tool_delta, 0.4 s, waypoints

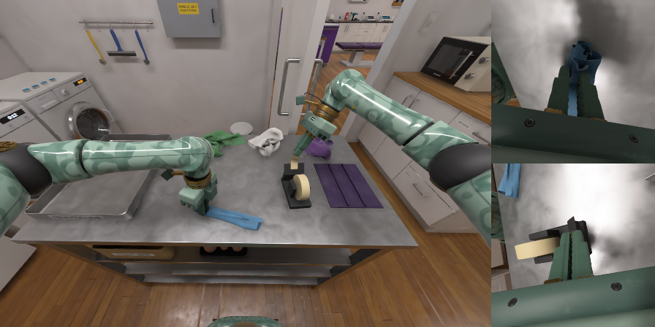R 167 347 401, -46 85 -24, -7 23 97, 2. L -130 459 258, -5 99 -13, 36 14 92, 11. Base. Head 0 45. Camera 477, 0 71 71, 100 0 0

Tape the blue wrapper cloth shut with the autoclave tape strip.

R501491499495500497501 L500500501 B500500500 E500500
